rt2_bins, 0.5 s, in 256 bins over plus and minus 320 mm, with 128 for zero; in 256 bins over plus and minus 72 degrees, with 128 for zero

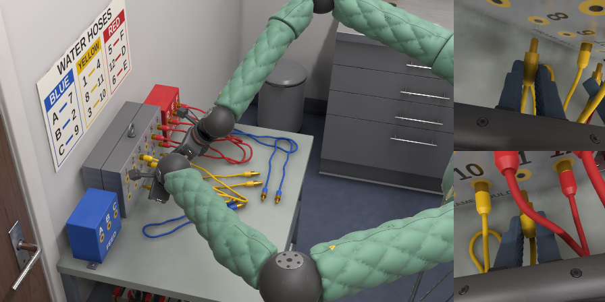R 937 -63 57, 67 -4 -74, -5 -100 0, 15. L 947 84 63, 42 -47 -77, -5 -86 50, 14. Base. Camera 501 1300 1238, 15 -76 -63, -98 -20 1

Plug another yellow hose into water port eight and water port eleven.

0 138 127 128 128 128 128 255 138 128 128 128 128 127 254 128 128 128
